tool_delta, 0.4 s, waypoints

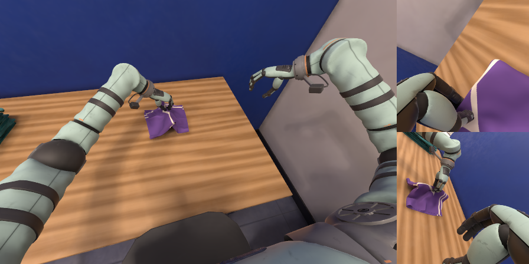R 223 299 407, -21 97 12, -85 -24 46, 38, tips 13 14 105, 18 65 105, 3 65 105. L -127 439 446, -3 99 13, -96 0 -26, 0, tips 13 -37 102, 13 -49 105, 3 -46 104. Base. Head -15 45. Camera 1339, 3 80 60, 100 -4 0

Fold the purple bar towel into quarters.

R500500500500500500499t500500500i500500500m500500500 L500500497t503480490i503518492m501505498 B500500500 E501500
